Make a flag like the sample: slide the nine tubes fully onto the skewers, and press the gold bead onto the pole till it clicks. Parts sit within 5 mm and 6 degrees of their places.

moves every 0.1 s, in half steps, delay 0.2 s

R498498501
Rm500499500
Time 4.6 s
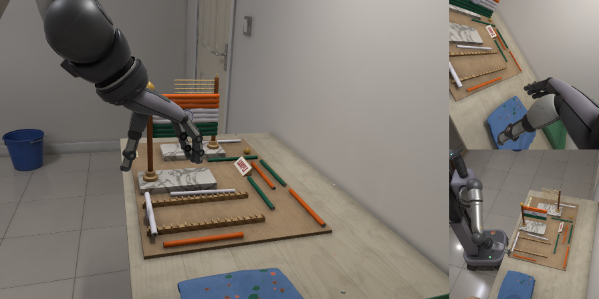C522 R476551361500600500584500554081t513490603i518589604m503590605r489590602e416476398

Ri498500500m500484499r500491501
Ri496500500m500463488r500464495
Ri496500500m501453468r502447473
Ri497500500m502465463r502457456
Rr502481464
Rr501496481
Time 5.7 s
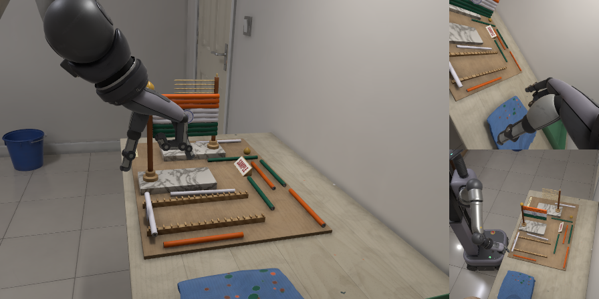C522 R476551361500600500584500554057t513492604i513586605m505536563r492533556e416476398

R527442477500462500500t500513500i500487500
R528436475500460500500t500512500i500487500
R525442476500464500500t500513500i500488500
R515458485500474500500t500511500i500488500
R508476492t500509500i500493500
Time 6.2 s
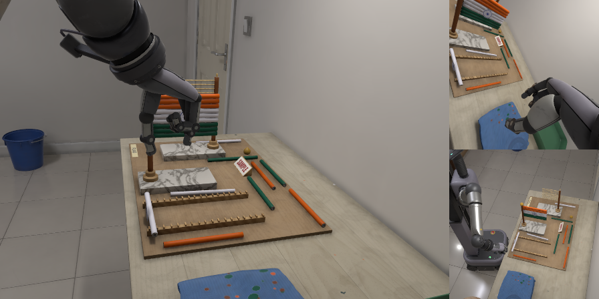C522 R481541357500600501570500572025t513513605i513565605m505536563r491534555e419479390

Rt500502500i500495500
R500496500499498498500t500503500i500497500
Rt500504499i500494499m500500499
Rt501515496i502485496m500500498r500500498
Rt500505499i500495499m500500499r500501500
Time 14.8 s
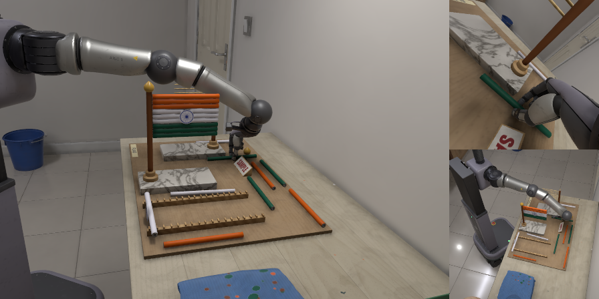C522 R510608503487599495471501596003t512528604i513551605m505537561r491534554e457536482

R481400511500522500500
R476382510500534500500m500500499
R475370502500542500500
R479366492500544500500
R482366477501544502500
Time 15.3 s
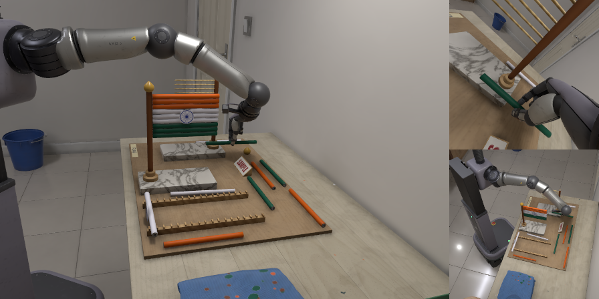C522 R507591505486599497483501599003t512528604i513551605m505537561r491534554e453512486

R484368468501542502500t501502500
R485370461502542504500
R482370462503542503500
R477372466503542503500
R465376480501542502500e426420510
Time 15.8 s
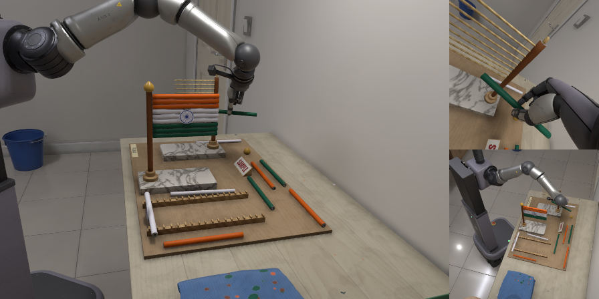C522 R504563500485599503515500599002t513529605i513551605m505537560r491534554e443492487

R451382502500544500500
R443400518497540499500t500502499
R444424531497534497500
R454452530497524497500
R474474520
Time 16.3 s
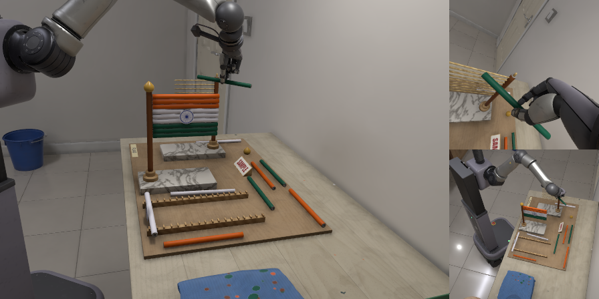C522 R497543499486599507540500592002t513529605i513551605m505537560r491534554e426477492

R487490510
hold
hold
hold
hold
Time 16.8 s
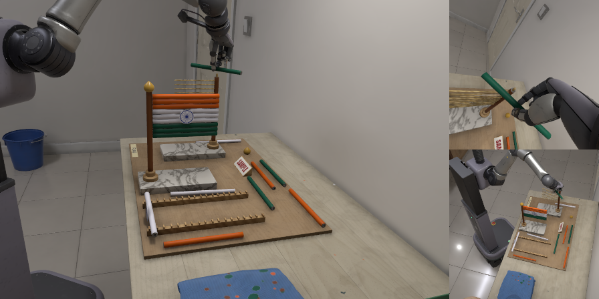C522 R493539502488599506548500588002t513529604i513551605m505537560r491534554e421475496

R498496501
R498488501e503492497
R498474501e503476497
R498454501e501458497
R497438499e501446497
R497428499e499442498
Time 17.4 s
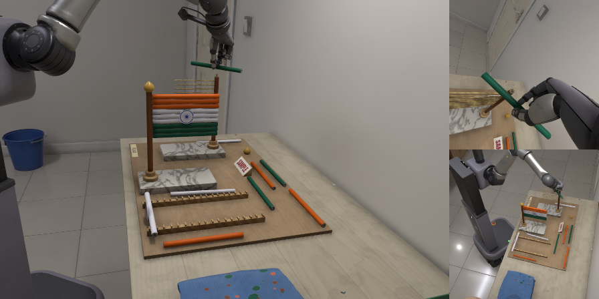C522 R493534502488599506548500588002t513529604i513551605m505537560r491534554e420473495

R497434499e502442499
R498438501e502442499
R496442502e502442499
R496450502e504444500
R496466502e504456500
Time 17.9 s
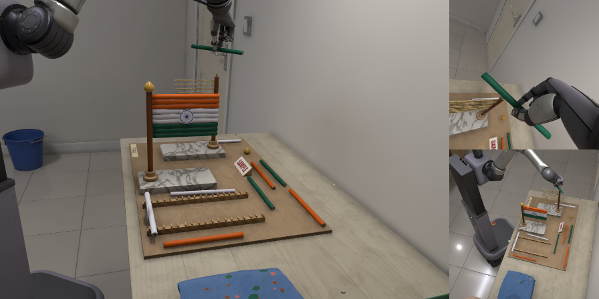C522 R493523502488599506547500588002t513529604i513551605m505537560r491534554e420461495

hold
hold
hold
R497496499
R497496499
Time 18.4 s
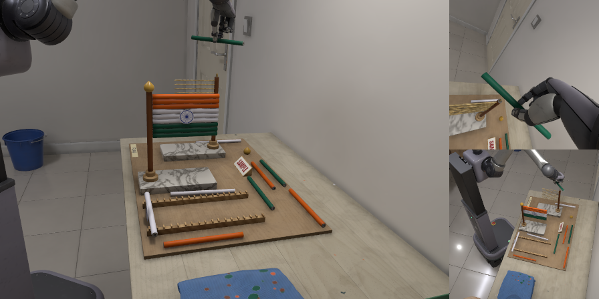C522 R492519502488599506547500588002t513529604i513551605m505537560r491534554e421455495

hold
hold
R493500514506504499500
R487502530513510501500
R478508555522520501500
R471514575527530502500
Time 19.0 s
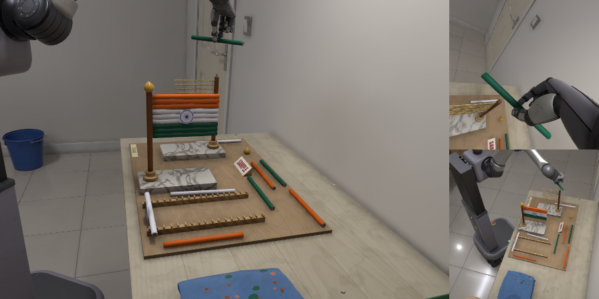C522 R492519504488599511550497587002t513529604i513551605m505537560r491534554e420455496

R469524590528538499500
R469530596525544498500
R472538592519548498500
R475544589515550500500
R476550582509550501500
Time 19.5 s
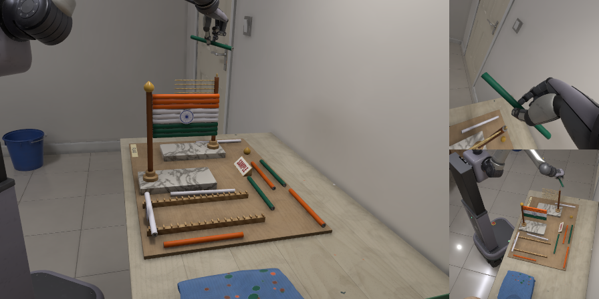C522 R486524522494595530571483568002t513529604i513551605m505537560r491534554e410454502

R478552575505552502500
R478554566501552502500
R477554558497552503500
R476554551495552504500
R476554545496552506500e458524533
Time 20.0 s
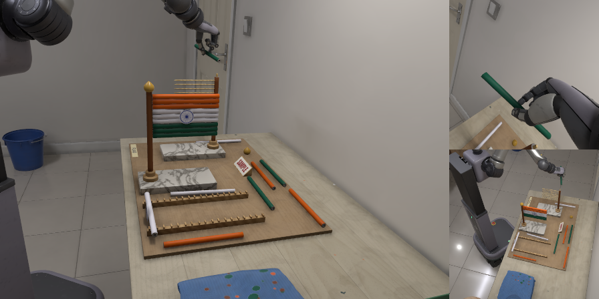C522 R483534535503595532589483542002t513529604i513551605m505537560r491534554e399459514

R473554538496552506500e467514519
R468552531496552506500e475506508
R462550523494552507500e478502505
R455548517494552507500
R449546507496552506500
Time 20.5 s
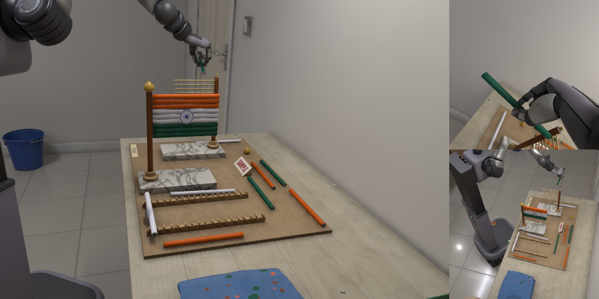C522 R477546543509596527599489505002t513529604i513551605m505537560r491534554e392462518

R444544500496552506500
R439544489496552506500e493494494
R431542482496552506500e491496495
R427540472498552505500e484498498
R422536466498552505500
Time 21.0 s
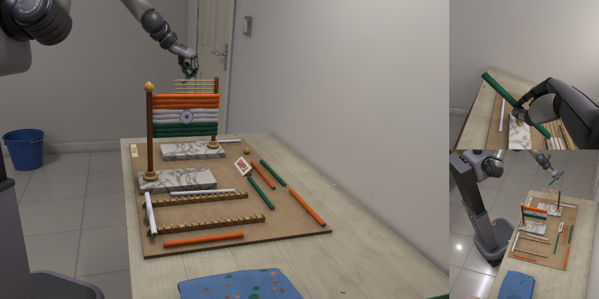C522 R468554542513597521596492474002t513529604i513551605m505537560r491534554e390462518

R418534457497552503500
R414534448496552506500
R414532437498552505500e484494494
R415530428498554505500e501486487
R418526420498552505500e508484483
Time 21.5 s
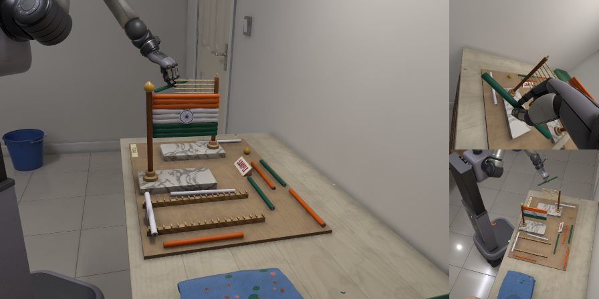C522 R452562533517598514581494442002t513529604i513551605m505537560r491534554e384462518

R422522414499552507500
R427520405499552507500
R432520398499552507500
R443520392501552508500
R454522387501552508500
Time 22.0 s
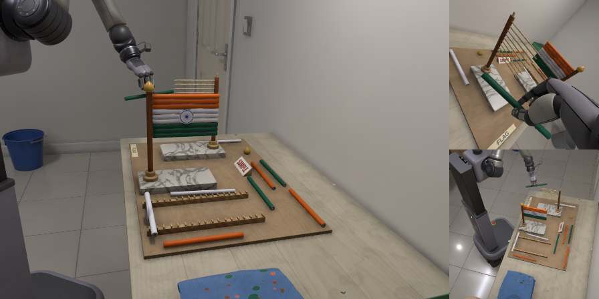C522 R436567514516598506552497415002t513529604i513551605m505537560r491534554e385459515

R481528404503546507500
R510534428502536506500
R532532458502524504500
R539524483
R532514497500506500500
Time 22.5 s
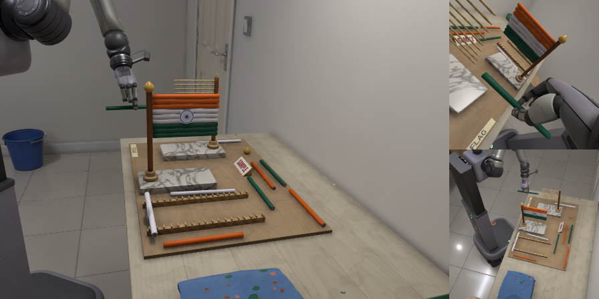C522 R435572498514599504529500404002t513529604i513551605m505537560r491534554e392461517

hold
hold
hold
hold
hold
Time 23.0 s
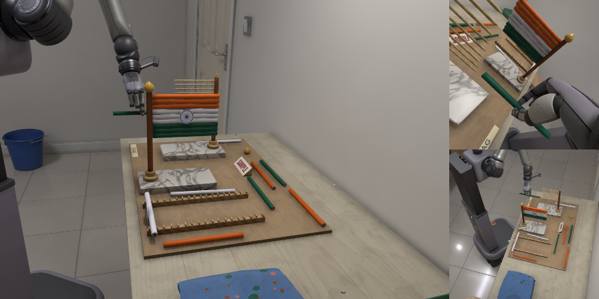C522 R439574498514599504527500404002t513529604i513551605m505537560r491534554e396463519

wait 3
R501500502500496500500
R503502503498492501500
R506502504498492501500
R508502503
R511500504
R514500503
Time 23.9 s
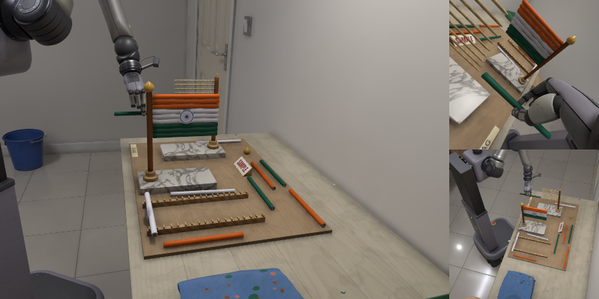C522 R440575499513599504530500405002t513529604i513551605m505537560r491534554e396464519

R519498505
R529498507
R549498514e520512507
R568498521e532518508
R578500525
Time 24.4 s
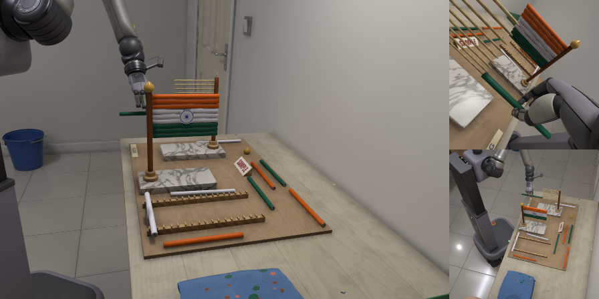C522 R446575500513599504530500405002t513529604i513551605m505537560r491534554e399464520

R575500522
R552498515
R529498507
hold
hold
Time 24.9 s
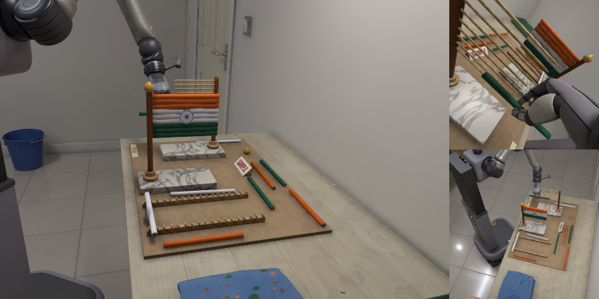C522 R458575504513599504530500405002t513529604i513551605m505537560r491534554e406467520

hold
hold
Rt499501500
Rt499500500i500499500
Rt500498500i500502500
Rt501497500i500503500
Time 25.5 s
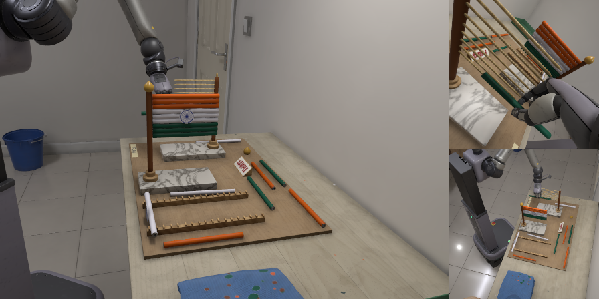C522 R458575504513599504531500405003t512529605i513551605m505537560r491534554e406468520

Rt501497500i500504500
Rt500496500m500500501
Rr500500501
Rm500500502
R476498495
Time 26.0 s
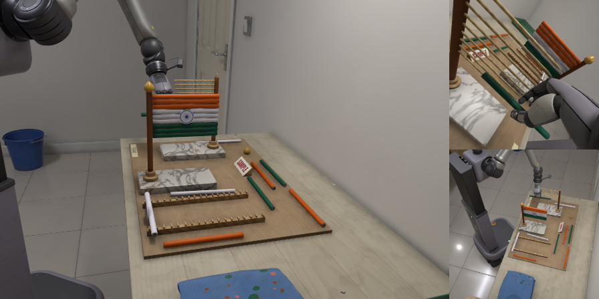C522 R458575504513599504531500405009t513524604i513555605m505537561r491534554e406468520

R441498484r500500501
R404498474
R378498465
R380500469e421484499
R398506481e436492499
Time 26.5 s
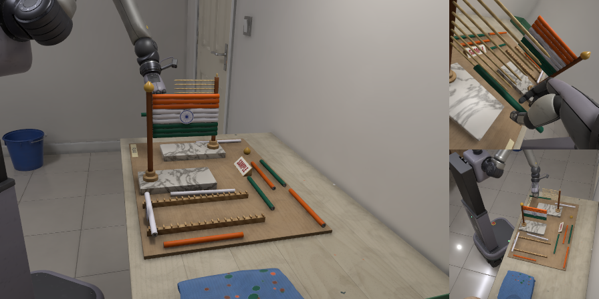C522 R447575501513599504531500405010t513523604i513555605m505537562r491534555e397466521

R429510498e459498500
R462510514e480502504
R503506527e509504505
R545502533e537506504
R572498530
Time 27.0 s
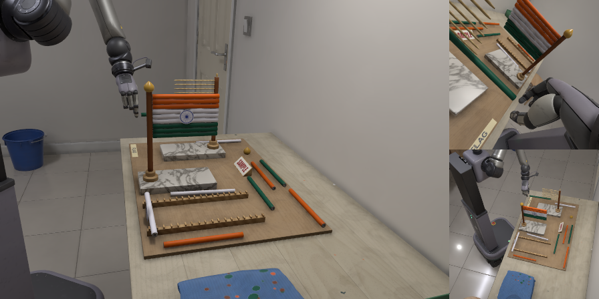C522 R433576500513599504531499405010t513523604i513555605m505537562r491534555e389465522

R578496525
R566496517
R549496512
R530498509
R515498504
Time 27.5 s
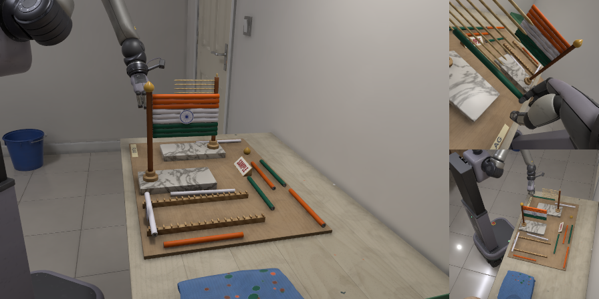C522 R446576505513599504530500405010t513523604i513555605m505537562r491534555e398467522

hold
hold
hold
R495484483500492500500
R499470463500484500500
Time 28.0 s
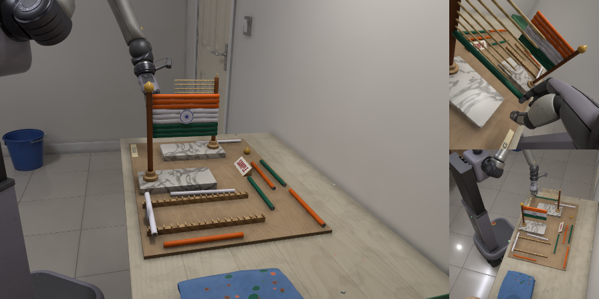C522 R449576506513599504530500405010t513523604i513555605m505537562r491534555e399467522

R522450440500472500500
R553438425499464498500
R582434421497458499500
R600436424497454497500
R611440433498452494500
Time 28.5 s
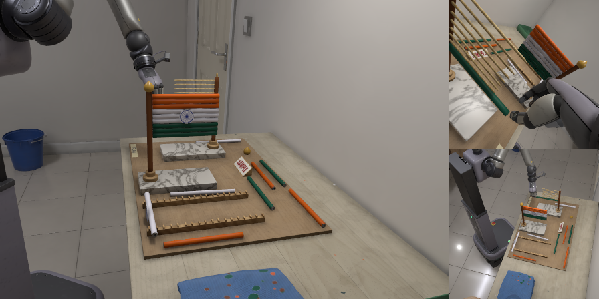C522 R455567496512599506547499412010t513523604i513555605m505537562r491534555e397462517

R618446441499452492500
R625454451499452487500
R629464462498452486500e561544521
R633484475498452486500
R635502485498452486500
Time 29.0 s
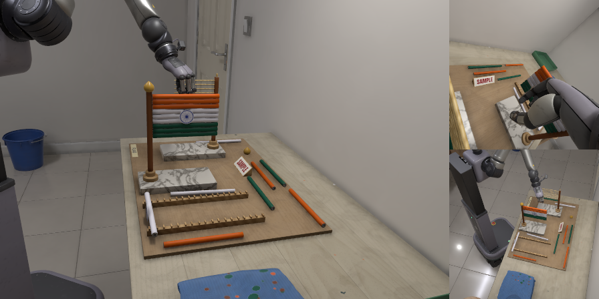C522 R479558485515598510573496431010t513523604i513555605m505537562r491534555e407462515

R636524492495450489500
R635540494492450492500
R628554495489450496500e606612498
R621564494487450499500e601608483
R612568491485452500500e594606471
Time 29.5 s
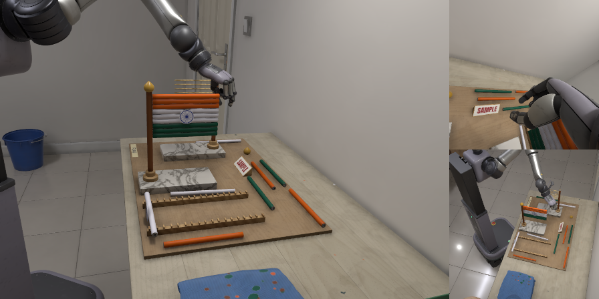C522 R508563483516598512592490462010t513523604i513555605m505537562r491534555e425480519

R602572493484452503500e586594457
R591574494483454505500e576588450
R580574494482454508500
R570572496480456509500
R564572497478456509500
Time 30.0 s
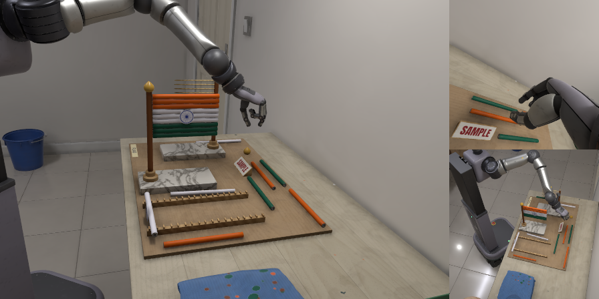C522 R525576482510599505599490492010t513523604i513555605m505537562r491534555e442498512

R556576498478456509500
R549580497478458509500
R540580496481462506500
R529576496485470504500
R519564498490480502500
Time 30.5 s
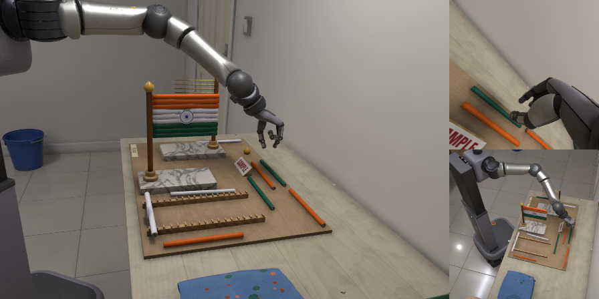C522 R537594481504600491597499524010t513523604i513555605m505537562r491534555e451514500

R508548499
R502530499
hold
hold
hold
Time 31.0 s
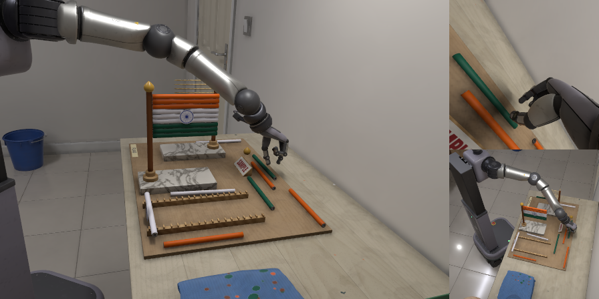C522 R539602480503599488595500530010t513523604i513555605m505537562r491534555e453523494

hold
R475502539497500499500
R455508574
R454516576
R469524548
R486526519
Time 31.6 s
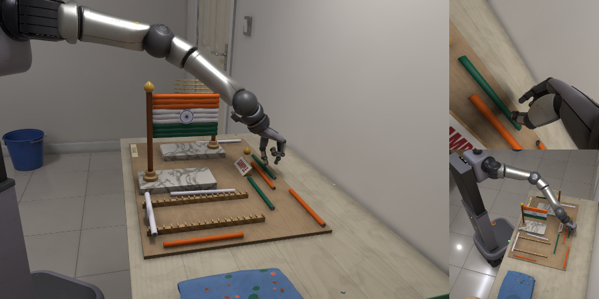C522 R536603486504599487595500530010t513523604i513555605m505537562r491534555e450521501

R494524502
R500514500
R500506500
R501502502
R501502502
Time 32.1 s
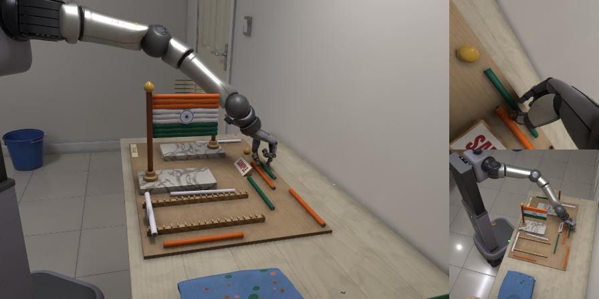C522 R533608490504599486595500530010t513523604i513555605m505537562r491534555e449524501

R503504501
R503504501
R501504502
R500504500
hold
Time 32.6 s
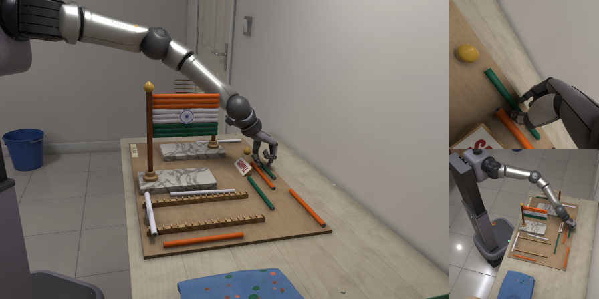C522 R534608491504599486595500530010t513523604i513555605m505537562r491534555e449525500

hold
Ri499501500
hold
hold
Rt500505500i500496500
hold
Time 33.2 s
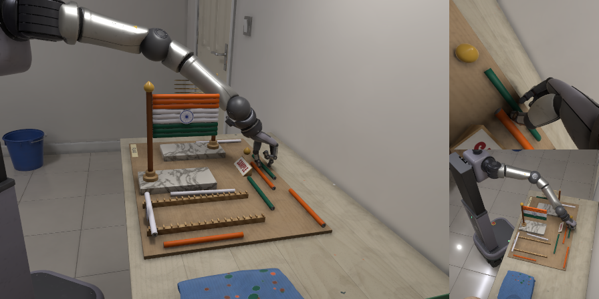C522 R534609491504599487595500530010t512523604i513555605m505537562r491534555e449526500

Rt500505500
Rt500505500i500495500
Rt500505500
Rt500506500i500495500
Rt500502499i500497499
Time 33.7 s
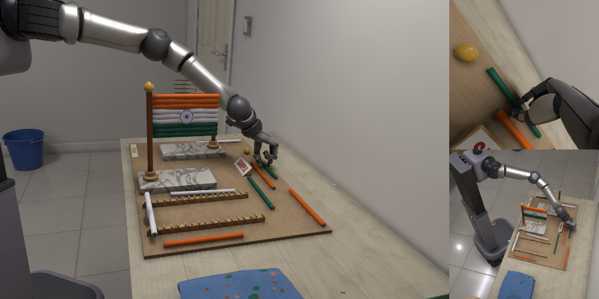C522 R534609491504599487595500530002t512529605i513551606m505537562r491534555e449526500

Rm500500499r500500499
R497496499
R496484500
R495464498499502498500m500500499r500500499
R493440494500506496500
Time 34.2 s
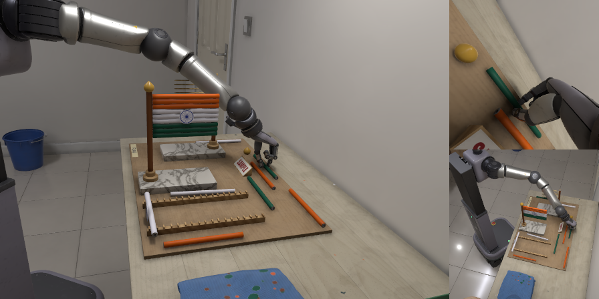C522 R534608491504599486595500530002t512529604i513551605m505537562r491534555e449525500

R487414486502514490500e487434540
R481390476504526485500e475420554
R473374468505534481500e463414561
R470366461503542477500
R467366458502544475500
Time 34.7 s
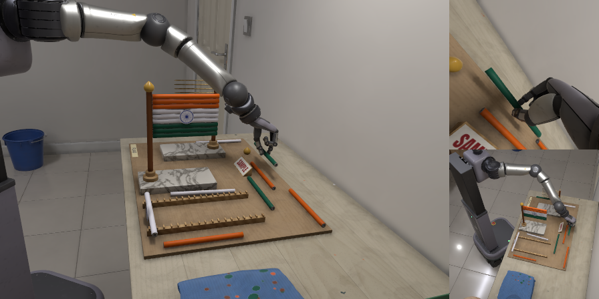C522 R532592488509599488598493520002t512529604i513550605m505537561r491534554e446512508

R464368457500546474500
R460370458500546474500
R457370460498546475500e443422535
R449370461499546477500e439408524
R439370463498546481500e435394511
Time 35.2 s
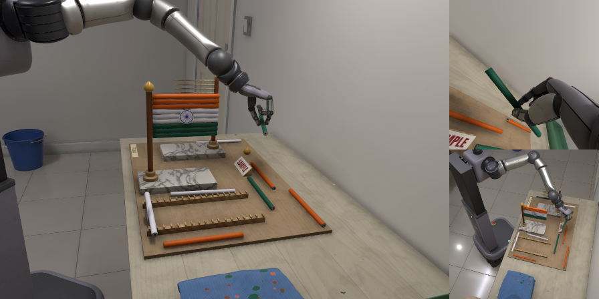C522 R526567480522596484597476489002t512529604i513550605m505537561r491534554e435496518

R425376467498546486500e429374491
R410384469500544489500
R394404476499544494500
R377428483500544500500
R366462497502544506500
